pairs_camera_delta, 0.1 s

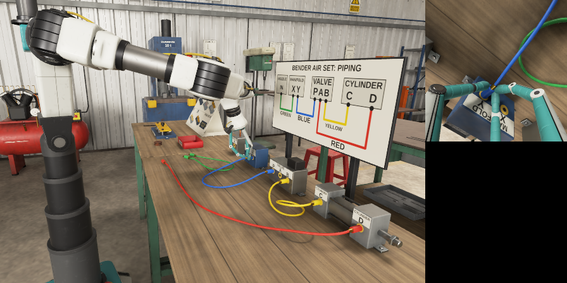R 145 66 1170, 29 87 40, -49 -23 84, 6, tips 0 -20 198, 3 1 198, -4 1 200. Camera 419, 0 -96 -27

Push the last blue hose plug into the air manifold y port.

position x=-3 y=+0 z=+0 rotation rx=+0.0 ry=-0.1 rz=+0.2 grip=+5 thumb thumb_x=+0 thumb_y=-8 thumb_z=+0 index index_x=-3 index_y=-1 index_z=-2 middle middle_x=+2 middle_y=+0 middle_z=-2
